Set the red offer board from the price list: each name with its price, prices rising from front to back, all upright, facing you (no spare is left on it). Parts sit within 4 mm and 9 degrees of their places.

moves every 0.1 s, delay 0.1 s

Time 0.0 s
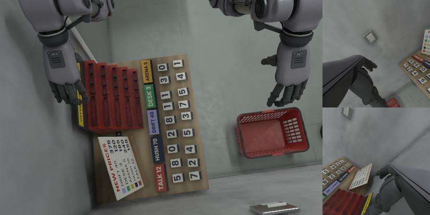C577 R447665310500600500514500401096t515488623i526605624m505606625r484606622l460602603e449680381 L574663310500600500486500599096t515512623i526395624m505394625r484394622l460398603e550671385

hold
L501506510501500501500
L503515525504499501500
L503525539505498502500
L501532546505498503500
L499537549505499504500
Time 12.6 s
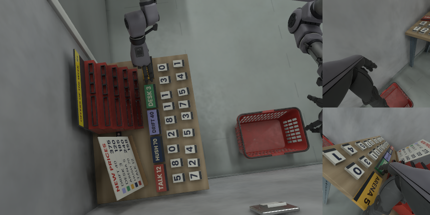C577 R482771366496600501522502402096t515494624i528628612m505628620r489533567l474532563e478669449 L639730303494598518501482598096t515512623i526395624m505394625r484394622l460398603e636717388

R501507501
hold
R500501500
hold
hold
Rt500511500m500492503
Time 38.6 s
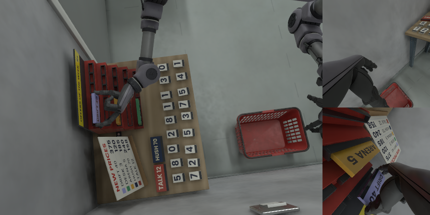C577 R441726308401486490509509401096t514502625i528627613m505622622r489533567l474532563e494707413 L639730303494598518502482598096t515512623i526395624m505394625r484394622l460398603e636717388

R495503501501499503500
hold
hold
hold
R500500501
R500501501
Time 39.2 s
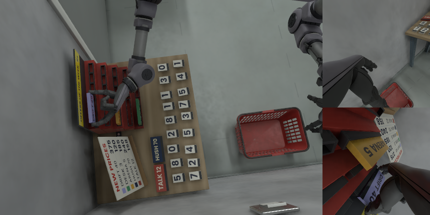C577 R438727308403480487511511401096t514502625i528627613m505622622r489533567l474532563e490705413 L639730303494598518501482598096t515512623i526395624m505394625r484394622l460398603e636717388

R500503499
R500505498499501500500
R500505499498501499500
R500505500497500499500
R500506501t502511501i500502498m500497501
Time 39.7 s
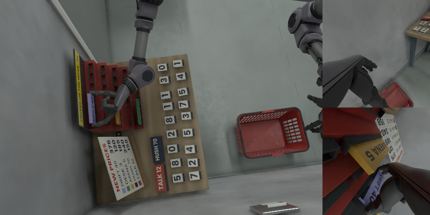C577 R438729308403480488510510401096t514502625i528627613m505622622r489533567l474532563e491706412 L639730303494598518501482598096t515512623i526395624m505394625r484394622l460398603e636717388

R500507501499500500500t503511501i501505496m500495501
hold
R500505501501500500500m500493502
Rt500510501i501504496m500490503
Rt499508500m500487504
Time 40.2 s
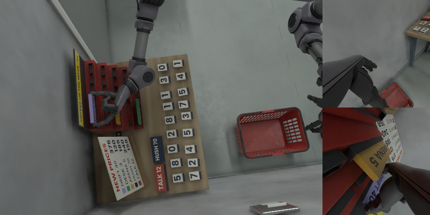C577 R438731308403480489510507401096t516503626i529631610m505623621r489533567l474532563e492706411 L639730303494598518501482598096t515512623i526395624m505394625r484394622l460398603e636717388

Rt498492499i500503498m500498502
Rt500489498i500501500m500503500
Rt501490498i500497502m500507497
Rt501493498i499495504m500511494
Rt500499500i500498502m500505498
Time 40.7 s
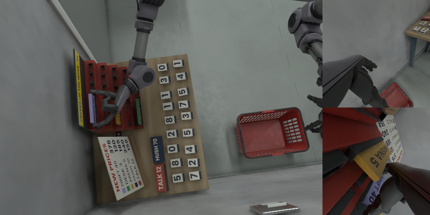C577 R438731308403480489510507401096t515493624i529631610m505625621r489533567l474532563e492706411 L639730303494598518501482598096t515512623i526395624m505394625r484394622l460398603e636717388

Rt500502501i500502499m500501500
Ri500503497m500497502
Ri500503497
Ri501504496
Rm500499500
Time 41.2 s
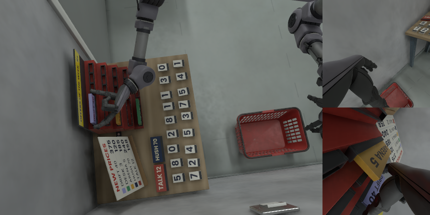C577 R438731308403480488510507401096t515493625i529631609m505628620r489533567l474532563e492706411 L639730303494598518501482598096t515512623i526395624m505394625r484394622l460398603e636717388

hold
Ri501505496
hold
R501499500i500499501
R509496501i499495504
R519495501499501498500
R530502497499505490500i500496503
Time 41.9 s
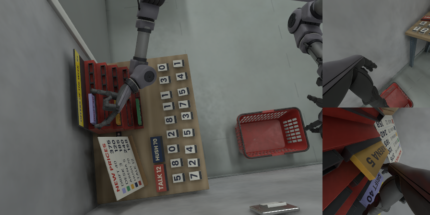C577 R441730308403481489510507401096t515493625i529630610m505628620r489533567l474532563e493707412 L639730303494598518501482598096t515512623i526395624m505394625r484394622l460398603e636717388

R539510490498510481500
R545515483499515474500
R548517479501517469500
R545518478502515466500
R541520479503512464500
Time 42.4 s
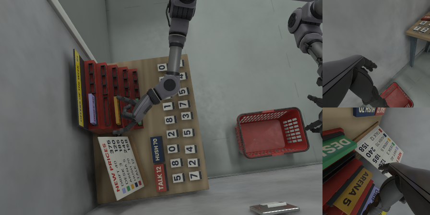C577 R463738303403523511490507401096t515493625i528628612m505628620r489533567l474532563e520716402 L639730303494598518501482598096t515512623i526395624m505394625r484394622l460398603e635717388

R536522479503508463500
R531523479502504463500
R528524478501501462500
R526525478500498462500
R524525477499494462500
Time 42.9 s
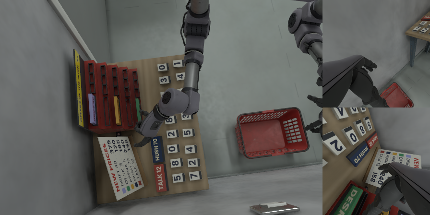C577 R482752292440577522490520403096t515493625i528628612m505628620r489533567l474532563e534717382 L639730303494598518501482598096t515512623i526395624m505394625r484394622l460398603e636717388

R523524477498490463500
R520523480497490467500
R517522483496490472500
R512518488496493480500
R507514492497496486500
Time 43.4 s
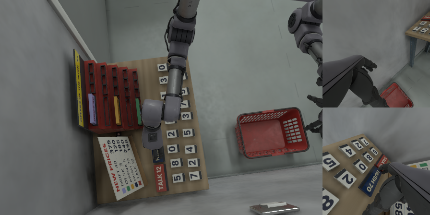C577 R495765281489598514518515403096t515494625i528628612m505628620r489533567l474532563e519716374 L639730303494598518501482598096t515512623i526395624m505394625r484394622l460398603e636717388

R503508496498498492500
R501504498
hold
hold
hold
hold
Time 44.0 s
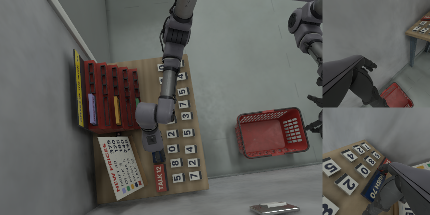C577 R497768279498599511522511403096t515494625i528628612m505628620r489533567l474532563e514715373 L639730303494598518501482598096t515512623i526395624m505394625r484394622l460398603e636717388

hold
R501505502500500499500
R501510504
R501508506
R500503507
R500502508m500497503
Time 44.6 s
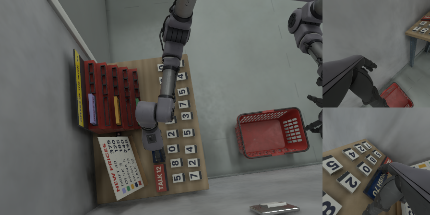C577 R497770280499599510522510403096t515494625i528628612m505631618r489533567l474532563e514715375 L639730303494598518501482598096t515512623i526395624m505394625r484394622l460398603e636717388

R499502508m500494504
R499502508m500492505
R499501508m500489506
R500496507m500487506
R499493503m500490504
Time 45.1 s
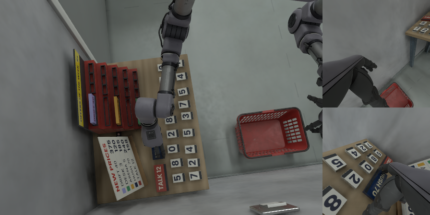C577 R497770284499600510522510403096t515494625i528628612m505625622r489533567l474532563e513715379 L639730303494598518501482598096t515512623i526395624m505394625r484394622l460398603e636717388

R494496492498500497500m500496501
R489501481495500494500m500505497
R488503482495500494500m500508496
R492502488496500496500
R497502495m500504498
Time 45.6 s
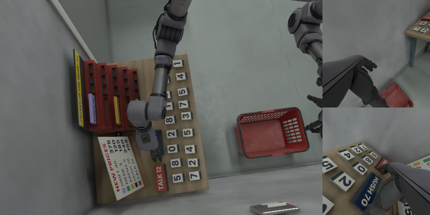C577 R493769278506600505523503403096t515493625i528628612m505626621r489533567l474532563e508714376 L639730303494598518501482598096t515512623i526395624m505394625r484394622l460398603e636717388

R499501498
R500501499499500500500
hold
hold
hold
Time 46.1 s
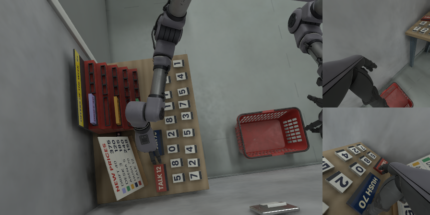C577 R493770277507600503523501403096t515493625i528628612m505628620r489533567l474532563e507713375 L639730303494598518501482598096t515512623i526395624m505394625r484394622l460398603e636717388

R492492497500501502500
R486487496500501503500
R490492501499501502500
R500502509
R508508513500501499500
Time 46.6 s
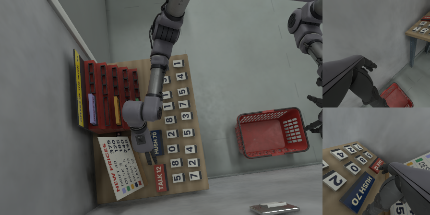C577 R489767277504600502521501402096t515493625i528628612m505628620r489533567l474532563e505713375 L639730303494598518502482598096t515512623i526395624m505394625r484394622l460398603e636717388

R509507510501500498500
R507505505501500498500
R504503502
hold
hold
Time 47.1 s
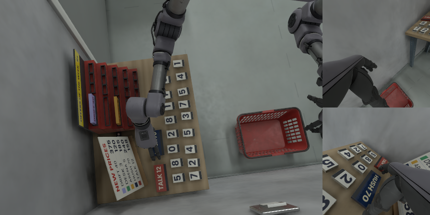C577 R492770281506600503521501402096t515493625i528628612m505628620r489533567l474532563e506714379 L639730303494598518501482598096t515512623i526395624m505394625r484394622l460398603e636717388

hold
R499504499500500499500
R500509499
R500509499
R500507499
hold
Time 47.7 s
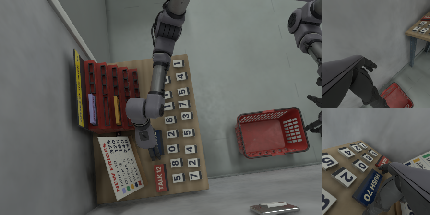C577 R492773280507600503521501402096t515493625i528628612m505628620r489533567l474532563e507714378 L639730303494598518501482598096t515512623i526395624m505394625r484394622l460398603e636717388

hold
R500500500
hold
Rt500505500m500492503
Rt499507500
Rt499509500
Rt500508499
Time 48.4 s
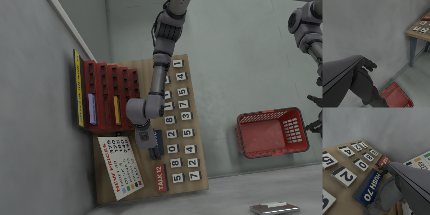C577 R492773280507600503521501402096t515498625i528628612m505622622r489533567l474532563e507714378 L639730303494598518501482598096t515512623i526395624m505394625r484394622l460398603e636717388

Rt500510499m500497501
Rt500510499m500494502
Rt499509500m500490504
Rt499506501m500487505
hold
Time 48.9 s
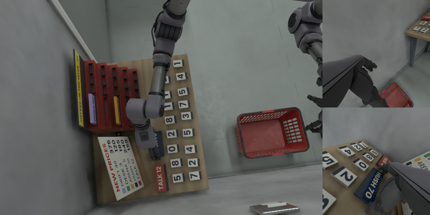C577 R492774280507600503521501402096t515505624i528628612m505625621r489533567l474532563e507714378 L639730303494598518501482598096t515512623i526395624m505394625r484394622l460398603e636717388

Rt499509502m500487505
hold
hold
hold
R500498500
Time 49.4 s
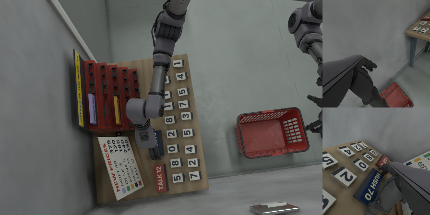C577 R492773280507600503521501402096t514502625i528628612m505622623r489533567l474532563e507714378 L639730303494598518501482598096t515512623i526395624m505394625r484394622l460398603e636717388

R500494500500499501500
R500486500
R499478501500500502500
R494471508501503509500
R488466516502506519500
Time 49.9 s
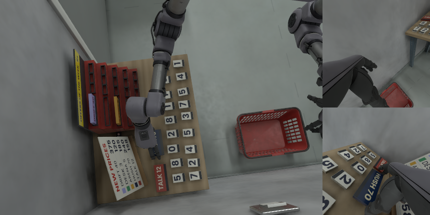C577 R492766281504600503521502402096t514502625i528628612m505622623r489533567l474532563e506714379 L639730303494598518501482598096t515512623i526395624m505394625r484394622l460398603e636717388

R485459520500507528500
R482454521498507534500
R477452522497507537500
R472456522497506538500
R468462522497504538500
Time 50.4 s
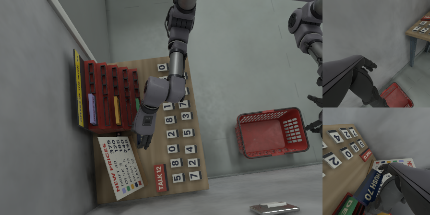C577 R480743291451587502506506400096t514502625i528628612m505622623r489533567l474532563e519717388 L639730303494598518501482598096t515512623i526395624m505394625r484394622l460398603e636717388

R465468523497501538500
R463475523497497539500
R462484522499493537500
R463498522502491532500
R465509522505490526500
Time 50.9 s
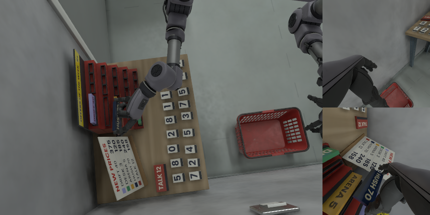C577 R459728302408539495506503400096t514502625i528628612m505622623r489533567l474532563e517716404 L639730303494598518501482598096t515512623i526395624m505394625r484394622l460398603e636717388

R474513518505492517500
R482510512504496510500
R490506506502499505500
R496503503501499502500
hold
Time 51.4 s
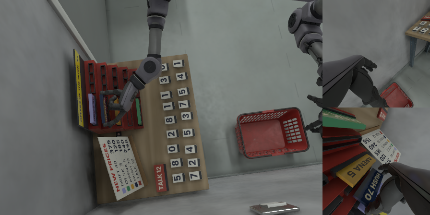C577 R448732309402517488514512402096t514502625i528628612m505622623r489533567l474532563e499708417 L639730303494598518501482598096t515512623i526395624m505394625r484394622l460398603e636717388

hold
hold
R500501499499501499500
R500502500498502499500
R500504499
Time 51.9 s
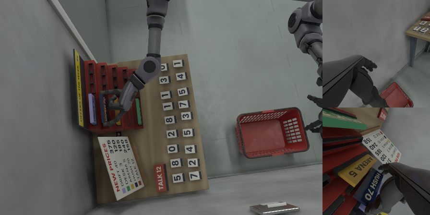C577 R448732309402518489514511402096t514502625i528628612m505622623r489533567l474532563e499708417 L639730303494598518501482598096t515512623i526395624m505394625r484394622l460398603e636717388

R501505498
R500506499499500500500
R500506502498500500500
R500505502497500499500
R500505501
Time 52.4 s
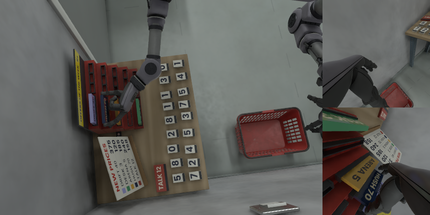C577 R448735309402518489513508401096t514502625i528628612m505622623r489533567l474532563e500708416 L639730303494598518501482598096t515512623i526395624m505394625r484394622l460398603e636717388

R500503500499500500500
hold
hold
Rt502494500m500506498
Rt505492499m500509496
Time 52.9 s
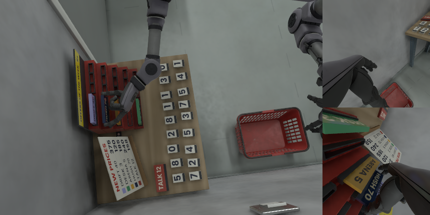C577 R448736309402518489513507401096t514501625i528628612m505622623r489533567l474532563e500708416 L639730303494598518501482598096t515512623i526395624m505394625r484394622l460398603e636717388

Rt506488498m500511495
Rt502492498m500505497
Rt498498499m500499500
Rt496503500
Rm500497501
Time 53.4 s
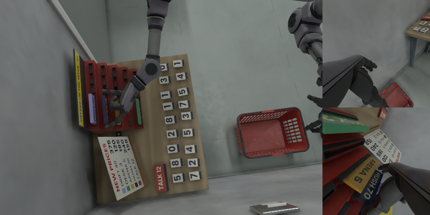C577 R448736309402518489513507401096t517491624i528628612m505630619r489533567l474532563e500708416 L639730303494598518501482598096t515512623i526395624m505394625r484394622l460398603e636717388

hold
hold
hold
hold
R509497502
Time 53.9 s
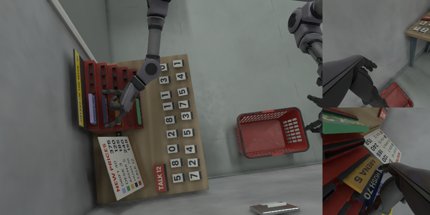C577 R448736309402518489513507401096t515494624i528628612m505628619r489533567l474532563e500708416 L639730303494598518501482598096t515512623i526395624m505394625r484394622l460398603e636717388

R518495501500501499500
R527499491500504493500
R531504477501507486500
R534508463502510480500
R537511455503512475500
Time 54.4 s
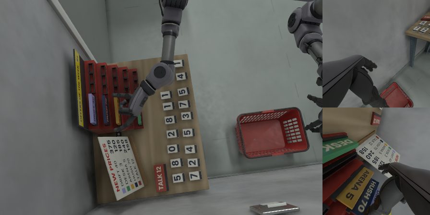C577 R460737304405531496506507400096t515494624i528628612m505628619r489533567l474532563e513714411 L639730303494598518501482598096t515512623i526395624m505394625r484394622l460398603e635717388

R537513452505510471500
R535515452505506469500
R532516453504503469500
R529519454504501468500
R526522452502498467500
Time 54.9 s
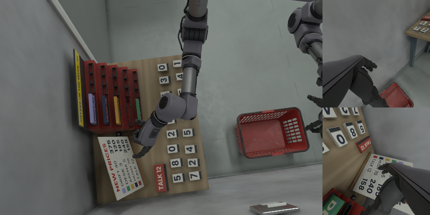C577 R480747280434574512499515401096t515494624i528628612m505628619r489533567l474532563e531716376 L639730303494598518501482598096t515512623i526395624m505394625r484394622l460398603e635717388

R521525451500496466500
R517529452499495467500
R515531454497494468500
R512529460495494473500
R510526466495495477500
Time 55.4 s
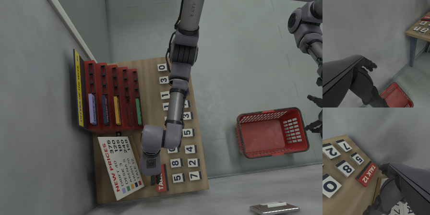C577 R493762254485598509517512402096t515494624i528628612m505628619r489533567l474532563e520708351 L639730303494598518501482598096t515512623i526395624m505394625r484394622l460398603e636717388

R507519475495497484500
R504512484495499491500
R503508493497500495500
R501505497
hold
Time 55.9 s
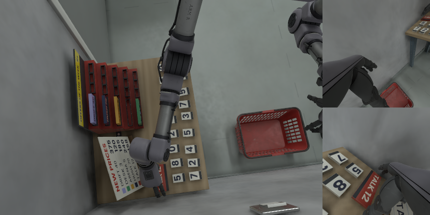C577 R498770244507600503522502403096t515494624i528628612m505628619r489533567l474532563e514699338 L639730303494598518501482598096t515512623i526395624m505394625r484394622l460398603e636717388

R499500500499500500500
hold
hold
R500506499
R500511499501500500500
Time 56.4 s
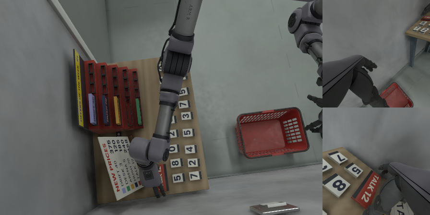C577 R497770244507600502522501403096t515494624i528628612m505628619r489533567l474532563e514699338 L639730303494598518501482598096t515512623i526395624m505394625r484394622l460398603e636717388

R501510499
R500506500
R500503500
hold
hold
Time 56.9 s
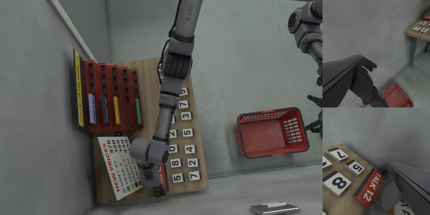C577 R497774244507600503522502403096t515494624i528628612m505628619r489533567l474532563e513696335 L639730303494598518501482598096t515512623i526395624m505394625r484394622l460398603e636717388

hold
Rt500510500m500492503
Rt500512500
hold
Rt500507500m500496502
Rt500508500m500493503
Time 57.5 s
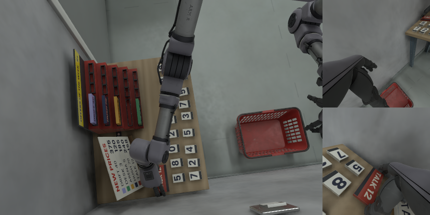C577 R497774244507600503522502403096t515503624i528628612m505624621r489533567l474532563e513696335 L639730303494598518501482598096t515512623i526395624m505394625r484394622l460398603e636717388

Rt499507501m500489505
Rt499507502m500488505
Rt499510502m500487505
R500501501t499511502m500487504
hold
hold
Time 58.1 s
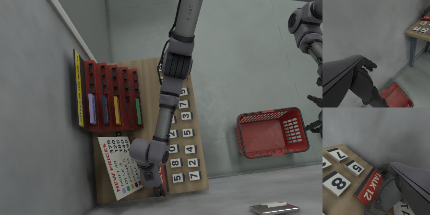C577 R497773244507600503522502403096t514502626i528628612m505622623r489533567l474532563e514696335 L639730303494598518501482598096t515512623i526395624m505394625r484394622l460398603e636717388

R500498502
R500494502499499501500
R499486501
R499480502500500501500
R497477513503502510500
